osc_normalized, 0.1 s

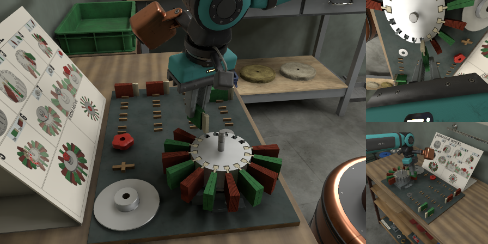R 741 143 123, 11 -18 -98, 86 51 0, 13. Camera 755 647 441, 2 -82 -57, -100 -1 -1

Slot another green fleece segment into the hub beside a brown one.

[0.000, 0.000, 0.000, 0.000, 0.000, 0.000, 0.99]
